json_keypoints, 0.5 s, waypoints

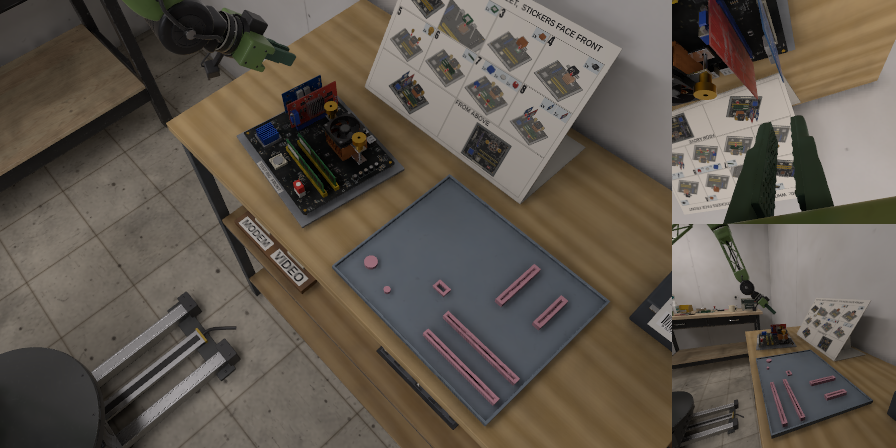R 936 299 164, 67 23 -70, -32 95 0, 15. Base. Camera 879 -512 850, 6 53 -84, 97 -23 -8
{"arm": {"points": [854.9, 272.0, 248.2, 941.3, 282.8, 163.9, 930.3, 315.5, 163.8]}, "base": [0.0, 0.0, 0.000]}

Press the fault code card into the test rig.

{"arm": {"points": [829.8, 263.9, 285.9, 915.9, 274.9, 201.3, 905.0, 307.1, 201.2]}, "base": [0.1, 0.0, 0.000]}
